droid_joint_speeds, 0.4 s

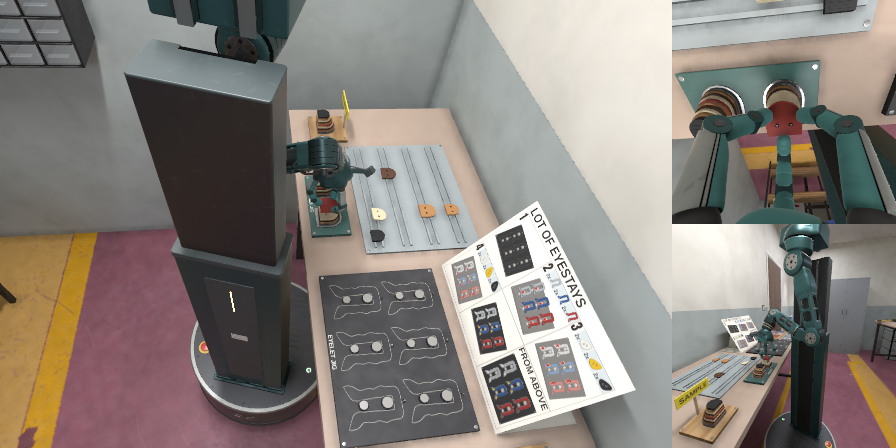R joints 94 -23 141 40 -104 118, 137 -166 75, 0 1 -100, -96 28 1, 34, tips 0 -24 152, 22 13 152, -22 13 153. Torso joints 776. Base. Camera -618 -240 979, 60 4 -80, 19 -98 10

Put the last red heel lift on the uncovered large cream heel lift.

[0.01, -0.05, -0.17, -0.03, 0.17, -0.15, 0.87, 0.000, 0.000, 0.000, 0.000, 0.000, 0.000, 0.000, 0.000, 0.000, 0.000, 0.000, 0.000, 0.000]
